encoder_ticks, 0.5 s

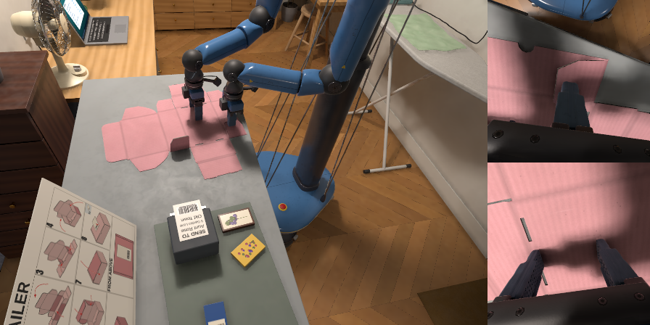R joints -22 15 70 0 -85 18, 488 -49 15, 0 0 -100, -7 100 0, 75. L joints -26 -4 97 0 -93 29, 375 73 36, 0 0 -100, -6 100 0, 0. Torso joints 831. Base. Camera 649 909 833, -25 -60 -76, -95 30 7
1796,2217,2843,2047,1086,2257,75,1756,1998,3152,2049,994,2382,0,831,0,0,2048

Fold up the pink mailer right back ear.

1910,2278,2787,2048,1081,2142,27,1811,1983,3273,2048,890,2284,16,831,0,0,2048
